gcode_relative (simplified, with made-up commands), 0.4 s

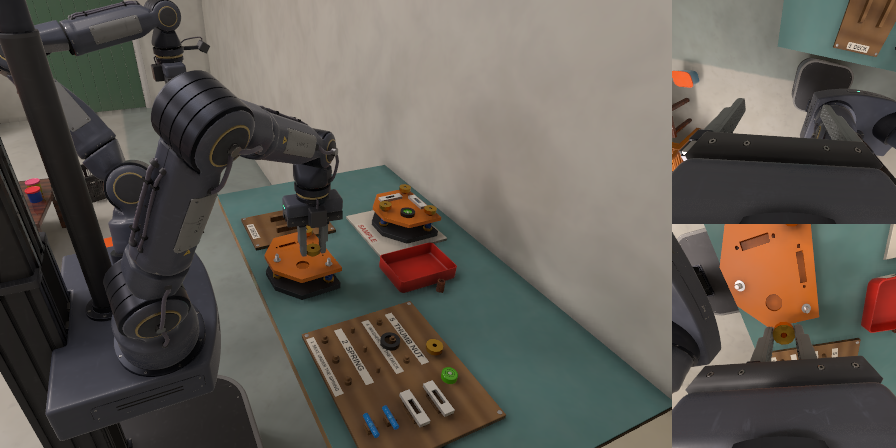R 381 -108 113, -1 0 -100, 99 -10 -1, 30. L 203 382 276, 0 0 -100, 10 -100 0, 110. Base. Camera 107 -821 663, 35 77 -54, 91 -40 2

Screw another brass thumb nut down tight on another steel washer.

T1 G91 G1 X-36.4 Y42.4 Z11.7 A0.1 B-0.1 C15.5 S19.9
